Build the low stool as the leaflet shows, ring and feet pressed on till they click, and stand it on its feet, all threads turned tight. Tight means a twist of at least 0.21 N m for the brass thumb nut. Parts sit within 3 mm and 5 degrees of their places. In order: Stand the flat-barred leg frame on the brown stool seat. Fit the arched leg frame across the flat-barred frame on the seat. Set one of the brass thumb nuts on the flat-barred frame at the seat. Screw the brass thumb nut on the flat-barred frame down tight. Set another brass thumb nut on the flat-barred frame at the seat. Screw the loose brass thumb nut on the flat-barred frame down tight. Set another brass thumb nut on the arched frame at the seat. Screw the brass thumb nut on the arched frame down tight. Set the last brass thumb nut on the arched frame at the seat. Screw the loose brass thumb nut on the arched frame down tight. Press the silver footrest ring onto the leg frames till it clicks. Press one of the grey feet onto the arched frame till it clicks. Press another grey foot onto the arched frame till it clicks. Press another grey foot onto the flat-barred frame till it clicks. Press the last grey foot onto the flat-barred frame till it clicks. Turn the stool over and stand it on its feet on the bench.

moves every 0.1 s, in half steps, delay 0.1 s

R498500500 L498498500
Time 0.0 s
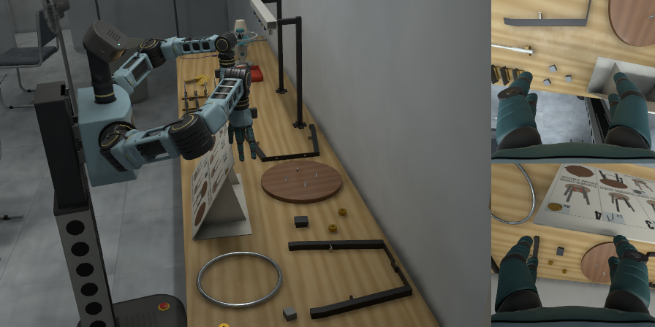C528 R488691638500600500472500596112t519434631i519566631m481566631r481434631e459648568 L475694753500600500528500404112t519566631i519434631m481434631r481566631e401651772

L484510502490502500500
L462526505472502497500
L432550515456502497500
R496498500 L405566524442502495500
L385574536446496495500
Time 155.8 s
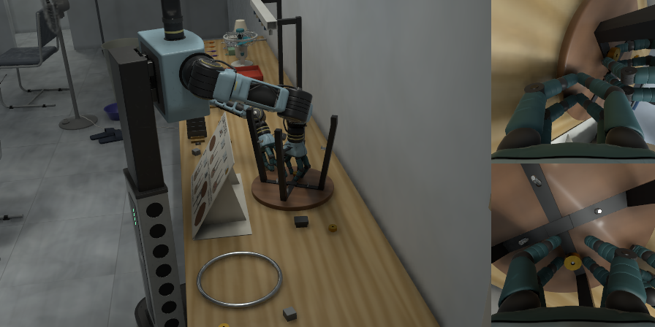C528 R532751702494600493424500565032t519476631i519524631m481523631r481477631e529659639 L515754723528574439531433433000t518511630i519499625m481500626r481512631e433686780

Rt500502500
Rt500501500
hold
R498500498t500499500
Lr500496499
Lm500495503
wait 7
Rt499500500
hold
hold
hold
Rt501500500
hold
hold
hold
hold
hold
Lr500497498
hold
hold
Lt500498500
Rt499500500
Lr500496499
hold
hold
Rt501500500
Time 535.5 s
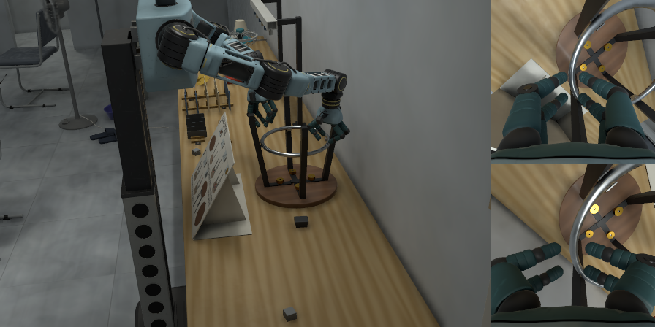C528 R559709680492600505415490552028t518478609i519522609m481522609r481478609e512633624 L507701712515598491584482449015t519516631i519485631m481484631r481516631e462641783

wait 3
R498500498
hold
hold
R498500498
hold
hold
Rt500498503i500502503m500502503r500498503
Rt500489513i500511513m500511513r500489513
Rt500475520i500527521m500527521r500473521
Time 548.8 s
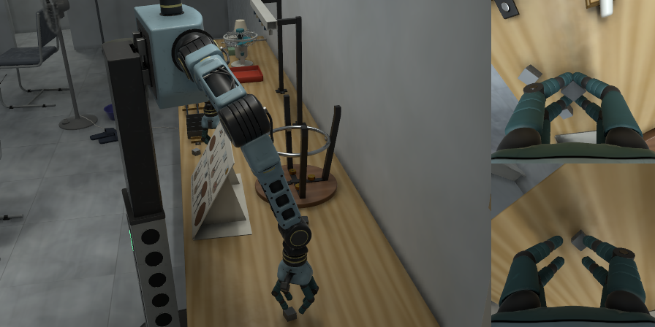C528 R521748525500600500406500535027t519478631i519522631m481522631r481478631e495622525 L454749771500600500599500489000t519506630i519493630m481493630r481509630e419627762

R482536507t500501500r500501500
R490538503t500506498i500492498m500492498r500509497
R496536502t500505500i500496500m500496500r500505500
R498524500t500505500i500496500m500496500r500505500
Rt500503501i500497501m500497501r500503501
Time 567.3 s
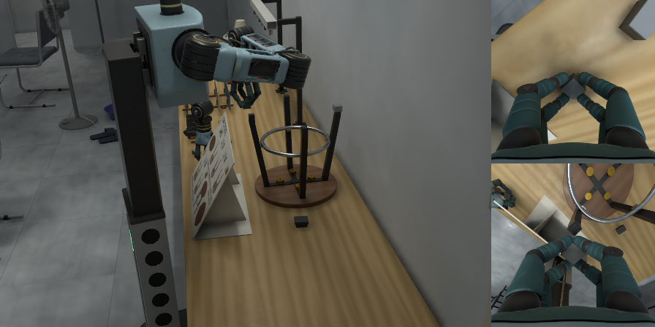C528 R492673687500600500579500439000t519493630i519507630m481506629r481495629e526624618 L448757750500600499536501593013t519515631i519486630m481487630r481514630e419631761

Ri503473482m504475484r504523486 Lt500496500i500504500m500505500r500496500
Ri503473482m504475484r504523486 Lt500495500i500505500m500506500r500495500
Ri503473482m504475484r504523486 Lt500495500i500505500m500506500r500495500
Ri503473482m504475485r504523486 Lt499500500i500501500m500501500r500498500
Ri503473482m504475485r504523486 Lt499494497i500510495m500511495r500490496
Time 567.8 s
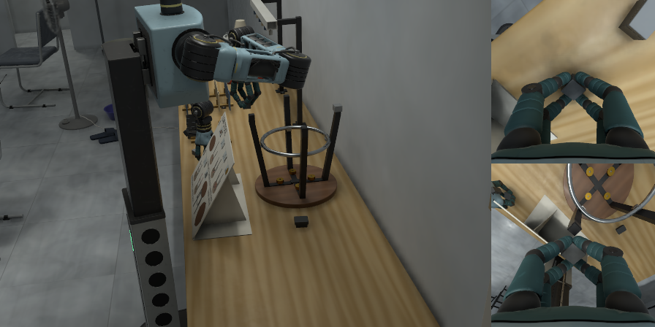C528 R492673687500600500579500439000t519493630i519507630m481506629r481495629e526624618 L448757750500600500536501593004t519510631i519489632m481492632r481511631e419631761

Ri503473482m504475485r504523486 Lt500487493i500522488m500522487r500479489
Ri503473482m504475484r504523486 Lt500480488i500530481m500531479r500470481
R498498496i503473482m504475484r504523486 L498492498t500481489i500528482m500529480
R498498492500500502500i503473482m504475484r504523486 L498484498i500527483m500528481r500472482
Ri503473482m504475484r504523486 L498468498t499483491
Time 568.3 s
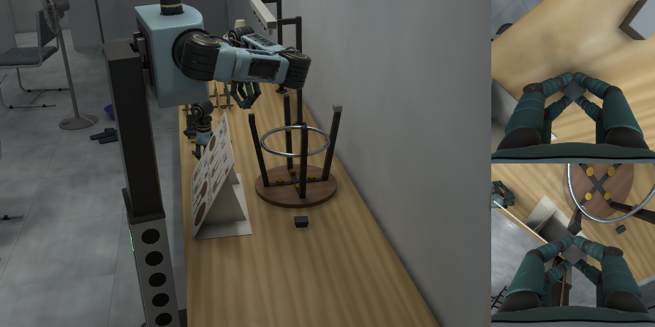C528 R492673687500600500579500439000t519493630i519507630m481507629r481495629e526624618 L448757750500600499536501593000t519507629i519493630m481495630r481508630e419631761

Ri503473482m504475484r504523486 L498452498
Ri504473482m504475484r504523486 L498456498
Ri504473482m504475484r504523486 L498470498
Ri504473482m504475484r504523486
Ri504473482m504475484r504523486
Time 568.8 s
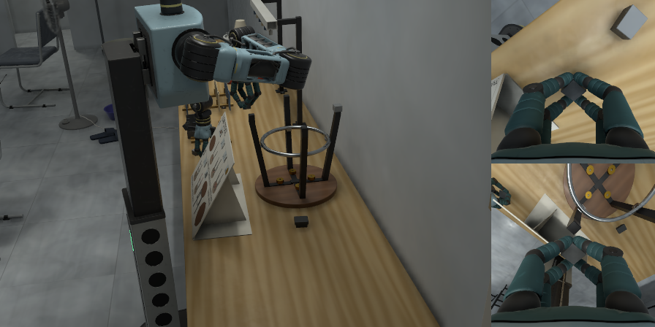C528 R492673686500600500579500439000t519493630i519507630m481507629r481494629e527624618 L447750750500600500536500593000t519507629i519493630m481495630r481508630e417626763

Ri504473482m504475484r504523486
Ri504473483m504475485r504523486
Ri504473483m504475485r504523486
Ri504473482m504475484r504523485
Ri504473482m504475484r504523485
Ri504473482m504475484r504523486
Ri504473482m504475484r504523486
Ri504473482m504475484r504523486
Ri504473482m504474484r504523485
Ri504473482m504474484r504523485
R500500494i504474483m504475484r504523486
R500500492i504474483m504474484r504523486
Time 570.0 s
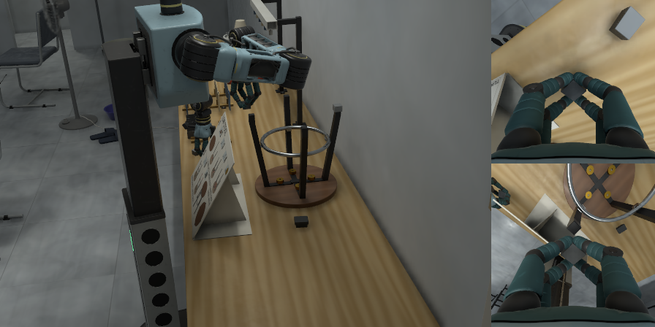C528 R492673686500600500579500439000t519493630i519507630m481507630r481494630e527624618 L447749750500600500536501593000t519507629i519493630m481495630r481508630e417625763

Ri504473483m504474484r504523486
Ri504473482m504474484r504524485
Ri504473482m504474484r504524485
Ri504473483m504474484r504524486
Ri504474483m504474484r504524486
R500502500t498525483i503465473m503466474r503532476
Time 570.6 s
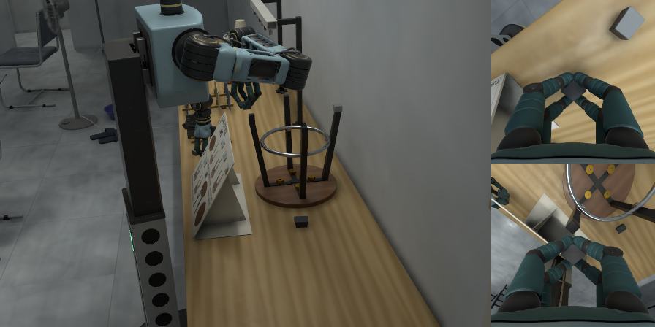C528 R492673686500600500579500439000t519493630i519507630m481507630r481494630e527624617 L447749750500600499536501593000t519507629i519493630m481495630r481508630e417625763

R507510510t498535470i502455451m502455453r502544454
R515522521t498537467i502454445m502454447r502545448 Lt499484492r500472481
R521530527t497535469i501454445m502454447r502545449
R521534527i501454444m502454446r502545448
R515532517t496533471i502454445m502454446r502545449
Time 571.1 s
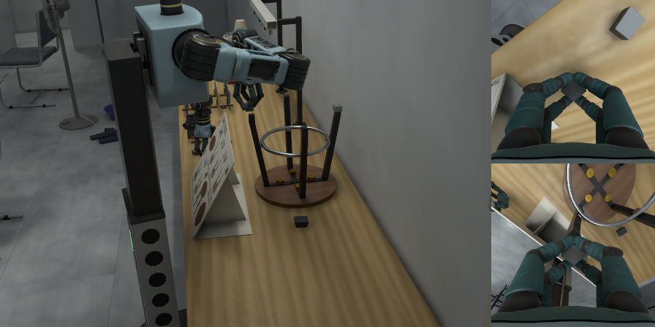C528 R495677689499600500579500439000t519496628i519507630m481507630r481495629e526625619 L447749750500600500536501593000t519508629i519493630m481494630r481508630e417625763

R508528508i502454445m502454446r502545449
R502522500i502454445m502454446r502545449
R498518498t497534471i502454444m502454446r502545449
Ri502454444m502454446r502544449
Ri502454444m502454445r502544449
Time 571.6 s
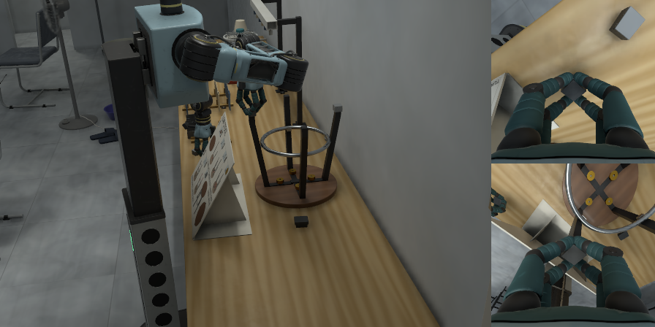C528 R496682691499600500579500439000t519496628i519507630m481507630r481495629e525627620 L447749750500600500536501593000t519508629i519493630m481494630r481508630e417625763

Ri502454444m502454446r502544450
Ri502454444m502454446r502544450
Rt497533472i502454444m502454446r502544450
Ri502454444m502454446r502544450
R500496498i502454444m502454446r502544450
R500486500i502454444m502454446r502544450
R496472494i502454443m502454445r502544449
R487460483i502454443m502454445r502544449
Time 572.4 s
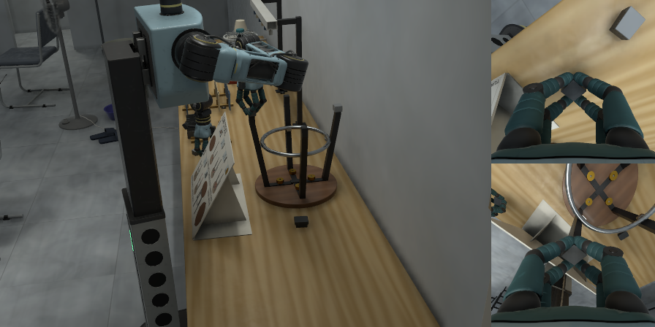C528 R496681691500600500579500439000t519496628i519507630m481507630r481495629e525627620 L447749750500600499536501593000t519508629i519493630m481494630r481508630e417625763

R480458471i502454443m502454445r502544449
R474462465i502454443m502454445r502544449
R480472471i502454444m502454445r502544450
Ri502454444m502454445r502544450
Ri502454443m502454445r502544450
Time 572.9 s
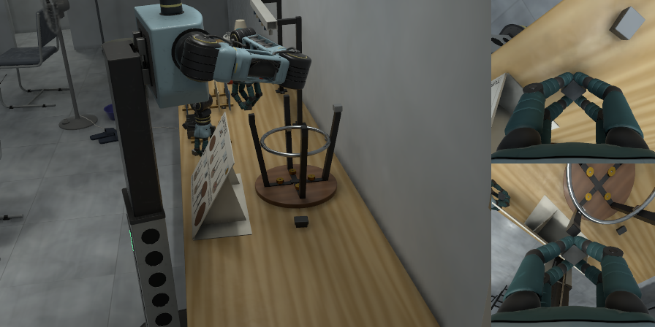C528 R493674687500600501579501439000t519496628i519507630m481507630r481495629e527624618 L447749750500600500536501593000t519508629i519493630m481494630r481508630e417625763

Rt496533473i502454443m502454445r502544450
Ri502454443m502454445r502544450
Ri502454443m502454445r502544450
Ri502454443m502454445r502544450
Rt497533473i502454443m502454445r502544450
Ri502454443m502454444r502544450
Ri502454443m502454444r502544450
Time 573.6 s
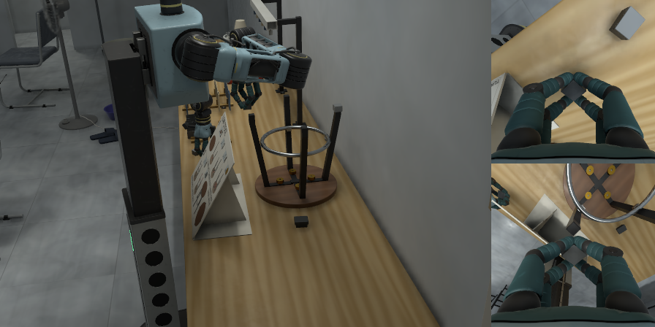C528 R492674686500600500579500439000t519496628i519507630m481507630r481495629e527624618 L447749750500600500536501593000t519508629i519493630m481494630r481508630e417625763

Ri502454443m502454444r502544450
Ri502454443m502454444r502544450
R500502500i502454442m502454444r502544449
R508510508500502500500i502454443m502454444r502544450
R515520519498504498500i502454443m502454444r502544450
R521528525i502454443m502454444r502544450
R521532527498504498500t496533474i502454443m502454444r502544450
R513530519i502454443m502454444r502544450
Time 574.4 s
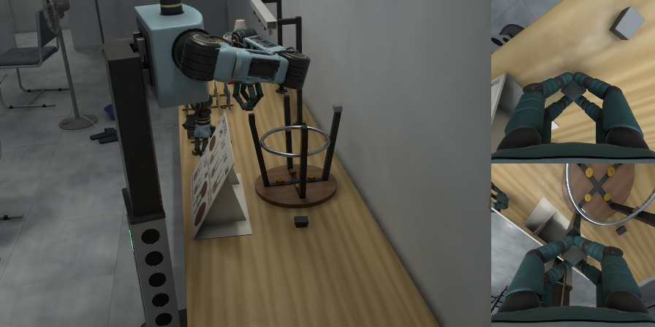C528 R494676689500600499578499438000t519496628i519507630m481507630r481495629e526624620 L447749750500600500536501593000t519508629i519493630m481494630r481508630e417625763

R506528508i502454443m502454444r502544450e490516507
R502524500i502454443m502454444r502544450
R500518496i502454442m502454443r502544449
R500510496i502454442m502454443r502544449
Ri502454443m502454444r502544450
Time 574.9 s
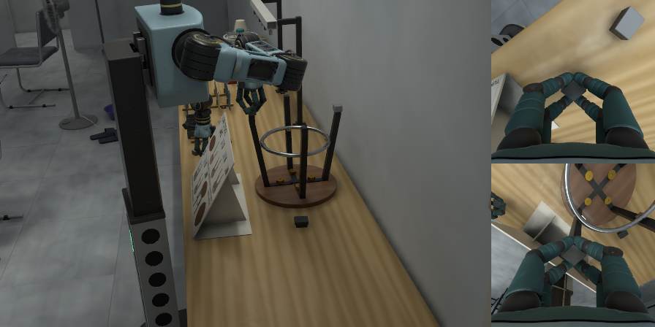C528 R496681692500600499578499437000t519495628i519507630m481507630r481495629e524627621 L447749750500600500536500593000t519508629i519493630m481494630r481508630e417625763

Ri502454442m502454444r502544450
Ri502454442m502454444r502544450
Ri502454442m502454444r502544450 Lt499485492i501526483r501472480
Ri502454442m502454444r502544450
R500502496i502454442m502454443r502544450
R498492496i502454442m502454443r502544450
R493480488i502454442m502454443r502544450
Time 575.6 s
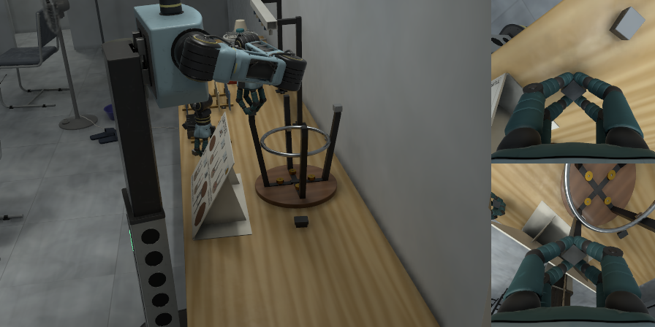C528 R496681692501600498578499437000t519495628i519507630m481507630r481495629e524627621 L447749750500600500536501593000t519508629i519493630m481494630r481508630e417625763

R485468477i502454442m502454443r502544450
R478462469i502454442m502454443r502544450
R476466465i502454442m502454443r502544450
R480474471t496533475i502454442m502454443r502544450
Ri502454442m502454443r502544450
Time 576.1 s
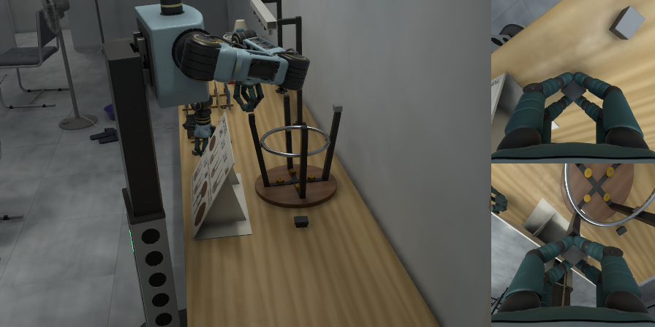C528 R494676688501600499578499437000t519495628i519507630m481507630r481495629e526625619 L447749750500600499536501593000t519508629i519493630m481494630r481508630e417625763

R494494492i502454442m502454443r502544450
Ri502454442m502454443r502544450
Ri502454442m502454443r502544450
Ri502454442m502454443r502544450
Ri502454442m502454443r502544450 Lt499485493i501526484m501528481r501472481
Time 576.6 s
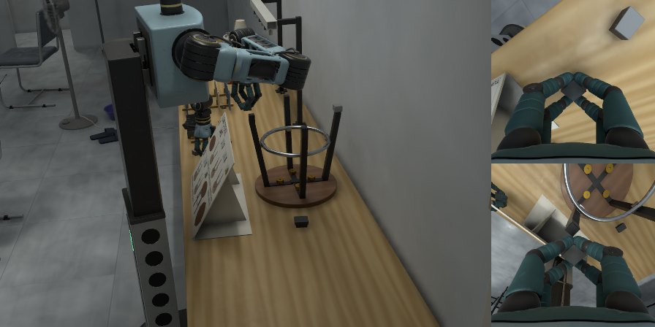C528 R492675686500600499577499437000t519495629i519507630m481507630r481495629e526625618 L447749750500600499536501593000t519508629i519493630m481494630r481508630e417625763

Ri502454441m502454442r502544449
Ri502454441m502454442r502544450
Ri502454441m502454442r502544450 Li501525484m501527481r501472481
Ri502454441m502454442r502544450 Lt499490496i501518490m501520487r501479487
Ri502454441m502454442r502544450 Li501518490m501520487r501479487
R500502500i502454441m502454442r502544450 Li501518490m501520488r501479488
R507508510t496532475i502454441m502454442r502544450 Li501518491m501521488r501479488
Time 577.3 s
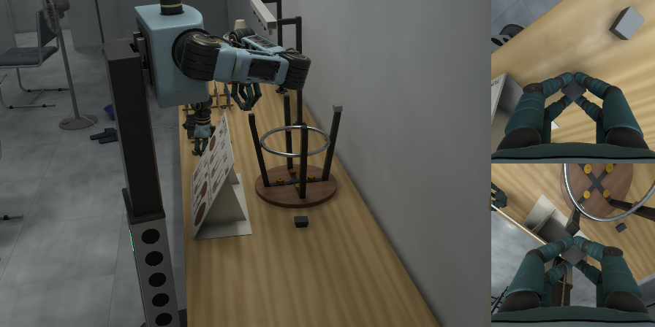C528 R492675686500600499577499437000t519495629i519507630m481507630r481495629e526625618 L447749750500600500536501593000t519508630i519493630m481494630r481508630e417625763

R515516521i502454441m502454442r502544450
R521524527500500498500i502454441m502454442r502544450
R521528527i502454441m502454442r502544450
R513528517i502454441m502454442r502544450 Li501518490m501521488r501479488
R508526506i502454441m502454442r502544450
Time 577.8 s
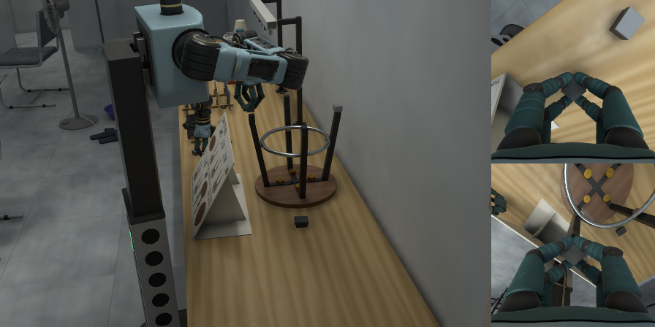C528 R495678690501600498578498437000t519495629i519507630m481507630r481495629e525625621 L447749750500600500536501593000t519508630i519492630m481494630r481508630e417625763

R502522500i502454441m502454442r502544450
R500516496i502454441m502454442r502544450
R498510496i502454441m502454442r502544450
Ri502454441m502454442r502544450
Ri502454441m502454442r502544450
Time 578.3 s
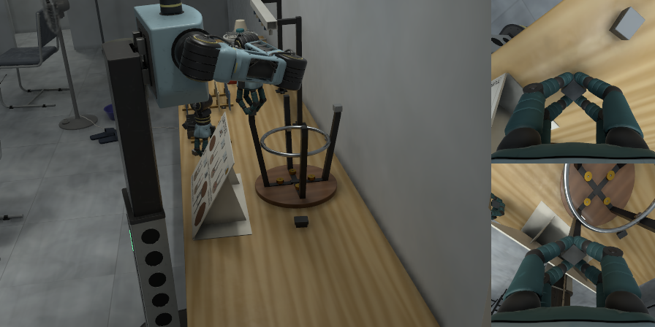C528 R496681692501600498578498437000t519495629i519507630m481507630r481495629e524626621 L447749750500600500536500593000t519508630i519492630m481494630r481508630e417625763

Ri502454440m502454442r502544450
Ri502454441m502454442r502544450
Ri502454441m502454442r502544450
R500502498t496532476i502454441m502454442r502544450
R498492498i502454440m502454442r502544450
R493482490i502454440m502454442r502544450
R485468477i502454440m502454442r502544450
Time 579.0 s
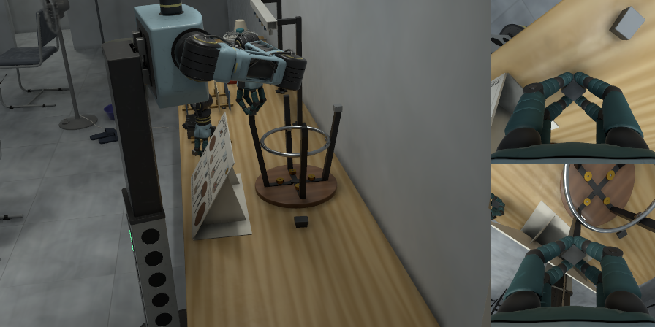C528 R496681692501600498578498437000t519495629i519507630m481507630r481495629e524626621 L447749750500600500536501593000t519508630i519492630m481494630r481508630e417625763

R478462469i502454440m502454442r502544450
R476466465i502454440m502454442r502544450
R480476471i502454440m502454441r502544450 Li501518490m501520488r501479488
Ri502454440m502454441r502544450
R494494492i502454440m502454441r502544450
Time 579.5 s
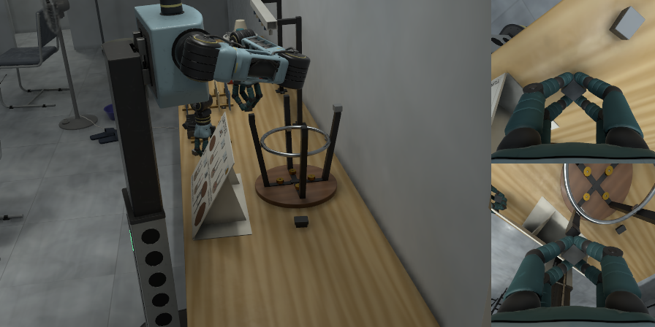C528 R493675687501600499577498437000t519495629i519507630m481507630r481495629e526625619 L447749750500600500536501593000t519508630i519492630m481494630r481508630e417625763

Ri502454440m502454441r502544450
Ri502454440m502454441r502544450
Ri502455440m502454441r502544450
R498498496i502455440m502454441r503544450
Ri502455440m502454441r503544450
Ri502455440m502454441r503544450
Ri502455440m502454441r503544450
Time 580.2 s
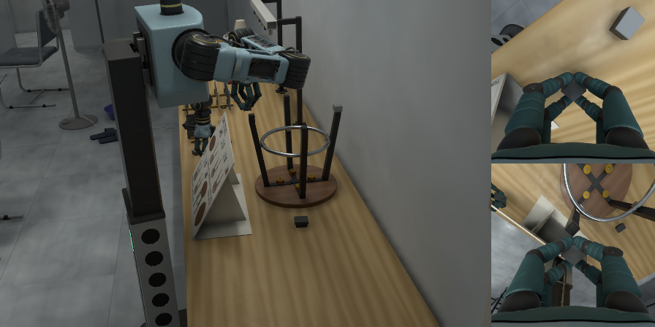C528 R492675686501600499577498437000t519495629i519507629m481507630r481495629e526624619 L447749750500600500536501593000t519508630i519492630m481494630r481508630e417625763

Ri502455440m502454441r503544450
Ri502455440m502454441r503544450
R500502500i502455440m502454441r503544450
R507508510500498500500i502455440m502454441r503544450
R515518521i502455440m502454441r503544450
R521524527i502455440m502454441r503544450
R521528525500498500500i502455440m502454441r503544450
R513528517i502455440m502454441r503544450 Lt499489495i501519490m501520489r501479488
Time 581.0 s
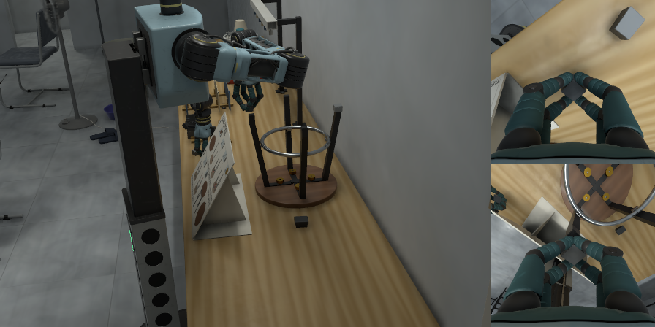C528 R494676688501600498578498437000t519495629i519507629m481507630r481495629e525625620 L447749750500600500536501593000t519508630i519492630m481494630r481508630e417625763

R508526506i502455440m502454441r503544450
R502522500i502455440m502454441r503544450
R498516496i502455439m502454440r503544450
R498510496i502455439m502454440r503544450
Ri502455439m502454440r503544450
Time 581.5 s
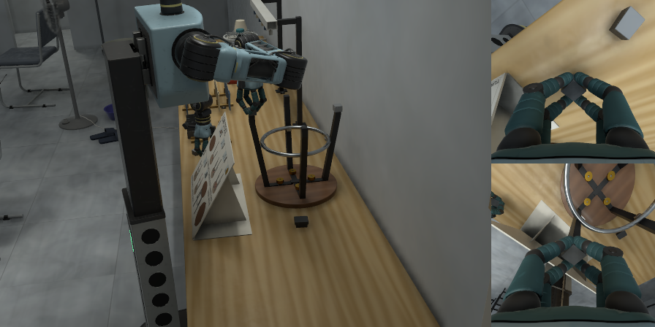C528 R496681692501600498578498438000t519495629i519506629m481507629r481495629e524626621 L447749750500600500536501593000t519508630i519492630m481494630r481508630e417625763

Ri502455440m502454441r503544450
Ri502455440m502454441r503544450
Ri502455440m502454441r503544451
Ri502455440m502454441r503544451
R498504498i502455439m502454440r503544450
R496494496i502455439m502454440r503544450
R491482489i502455439m502454440r503544450e500502500
R483470477i502455439m502454440r503544450
R478462469i502455439m502454440r503544450
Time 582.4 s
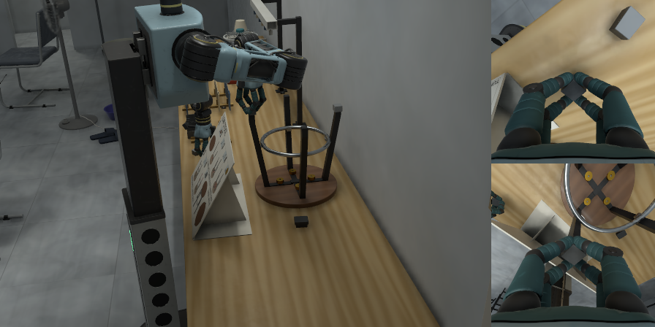C528 R496680691501600498578498438000t519495629i519506629m481507629r481495629e524626621 L448749750500600499536501593000t519508630i519492630m481494630r481508630e417625763

R476466465i502455439m502454440r503544450
R480474471i502455439m502454440r503544450
Ri502455439m502454440r503544450
Ri502455439m502454440r503544450
Ri502455439m502454440r503544450
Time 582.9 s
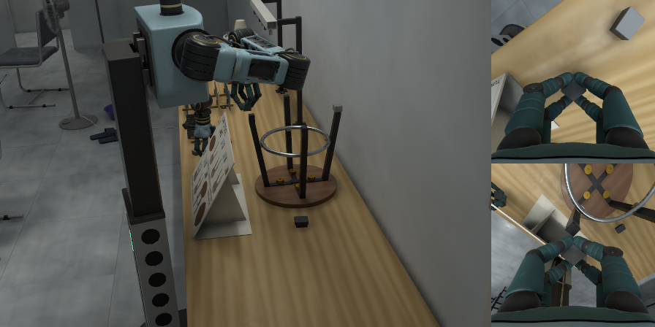C528 R492675686501600499578498438000t519495629i519506629m481507629r481495629e526625619 L447749750500600500536501593000t519508630i519492630m481494630r481508630e417625763

Ri502455439m502454440r503544450
Ri502455439m502454440r503544450
Ri502455439m502454440r503544450
Ri502455439m502454440r503544450
Ri502455439m502454440r503544450
Rt496532477i502455439m502454440r503544450
Ri502455439m502454440r503544450
Ri502455439m502454440r503544450
R500502500t496532476i502455439m502454440r503544450
R508510508498502500500i502455439m502454440r503544450
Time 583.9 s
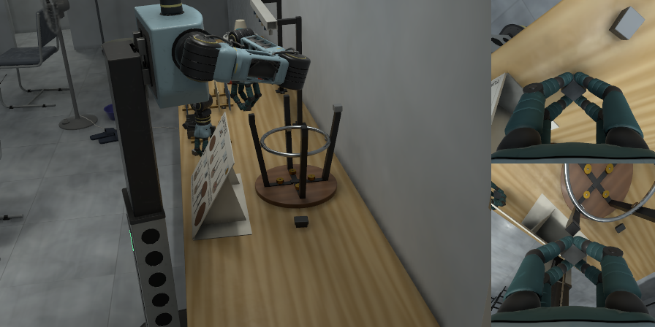C528 R492675686501600498578498438000t519495629i519506629m481507629r481495629e526625619 L447749750500600500536501593000t519508630i519492630m481494630r481508630e417625763

R515520519496502502500i502455439m502454440r503544450
R521528525496504504500i502455439m502454440r503544450
R519530523i502455439m502454440r503544450
R513528515i502455439m502454440r503544450
R506526506i502455439m502454440r503544450
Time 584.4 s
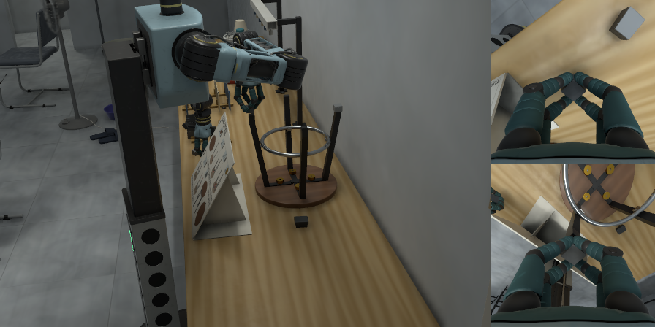C528 R495679690499600496577498437000t519495629i519506629m481507629r481495629e524626621 L447749750500600500536501593000t519508630i519492630m481494630r481508630e417625763

R500522500500500500500i502455439m502454439r503544450
R498518498i502455439m502454439r503544450
Ri502455439m502454439r503544450
Ri502455439m502454439r503544450
Ri502455439m502454439r503544450
